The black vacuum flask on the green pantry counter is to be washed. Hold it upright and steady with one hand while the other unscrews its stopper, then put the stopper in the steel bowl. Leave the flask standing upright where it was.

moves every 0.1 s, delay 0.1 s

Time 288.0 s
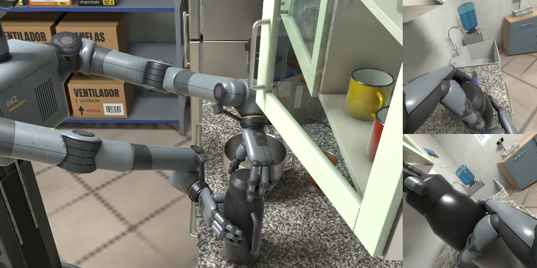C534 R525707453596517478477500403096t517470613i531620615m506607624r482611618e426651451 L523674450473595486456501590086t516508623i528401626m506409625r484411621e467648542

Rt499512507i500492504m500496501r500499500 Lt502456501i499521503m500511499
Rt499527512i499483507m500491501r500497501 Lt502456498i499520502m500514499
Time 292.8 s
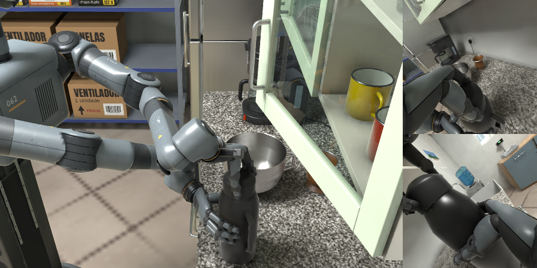C534 R521707454596516478477500403096t517489622i529609621m506604626r482606621e427648449 L523673450529595488457502410072t518497625i528409628m506409625r484411621e456644512

Ri500474506r499490502 L498500499i500499500r500498500
Rt498530502i500474506m500472499r498490502 Lt500502500i500498500m500499500r500498500
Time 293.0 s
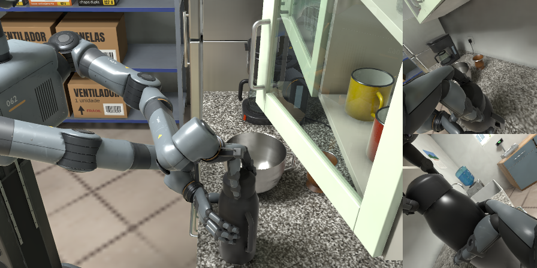C534 R521707454596516478478500403096t517489622i529609621m506604626r482606621e427648449 L523673450528595487457501410075t518499625i528407627m506407625r484410621e457645512

Ri500474506r498490502 L498500499500504500500t500502500i500498500m500499500r500497500
Ri500474506r498490502 L499500499500510500500t499505499i500498499m500496500r500495500e510499518
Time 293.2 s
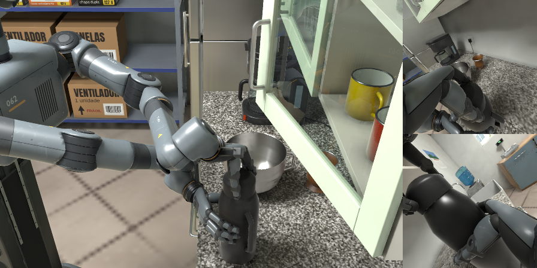C534 R521707453596516478478500403096t517489622i529609621m506604626r482606621e427648449 L523673450528595486453501412079t518501625i528406627m506405625r483408621e457645513

Ri500474506r498490502 L499500500499521500500t499508498i501492498m500489500r499490500
Ri500474506r498490502 L500500502499532501500t499508498i501489497m500488500r499489500
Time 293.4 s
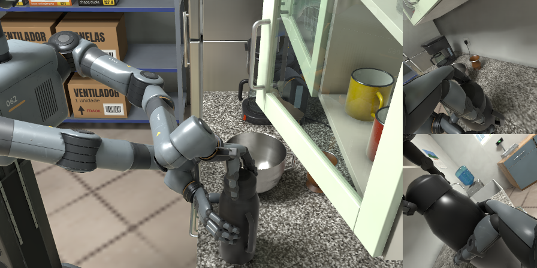C534 R522707453596516478478500403096t517489622i529609621m506604626r482606621e427648449 L523673449526595483442501418085t518504624i528404626m506402625r483404621e461645519

Ri501474505r498490502 L501501503500540501500i501490497m500493499e517509552
Ri501474505r498490502 L501501502500544501500t499503499m500499499
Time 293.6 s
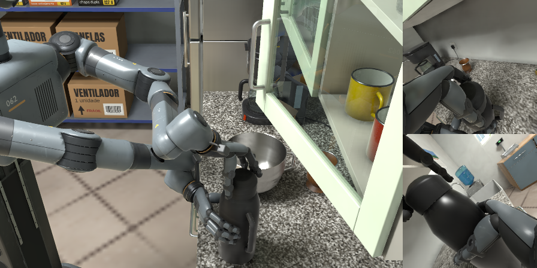C534 R522707454596517478478500403096t517489622i529609621m506604626r482606621e427648449 L523673450519595476421501438096t517509623i529396624m506394625r482397621e464647530

Ri501474505r498490503 L500501501500546501500i500499500
Ri501475505r498489503 L500499501499546500500t500501500m500501500
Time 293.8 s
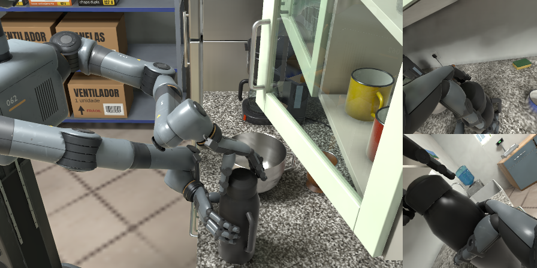C534 R522707454596517478478500403096t517489622i529608621m506604626r482606621e427648449 L522674450510595472405500468096t517509623i529396624m506395624r482396621e467649541

Ri501475506r498489503 L501499500499546500500i500501500
Ri501475506r498490502 L501500500499547501500t500501500
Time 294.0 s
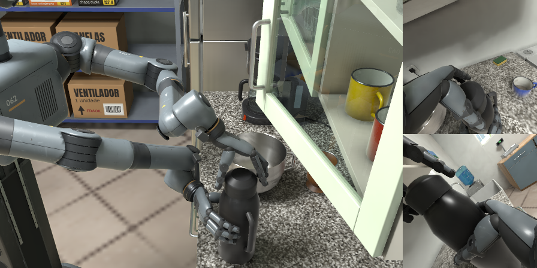C534 R522707454596517478478500403096t517489622i529608621m506604626r482606621e427648449 L522674450500595470400501502096t517510623i529396624m506395624r482396621e467650550

Ri501475506r498490502 L502500500499547501500
Ri501474505r498490502 L502499500499546501500
